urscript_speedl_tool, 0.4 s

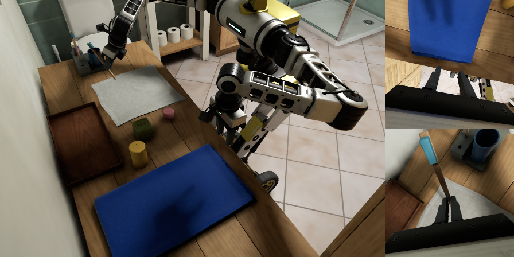R -356 684 1000, -47 88 7, 27 7 96, 8. L 89 636 568, 0 100 0, -48 0 88, 40. Base. Camera 794, -1 73 69, 100 1 0

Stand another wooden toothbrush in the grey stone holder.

speedl(in_tool([0.241, 0.092, 0.114, -0.06, 0.88, -0.12]), a=5) # right
rq_move(254) # right
speedl(in_tool([0.000, 0.000, 0.000, 0.00, 0.00, 0.00]), a=5) # left
rq_move(161) # left
set_base([0.000, 0.000, 0.000])
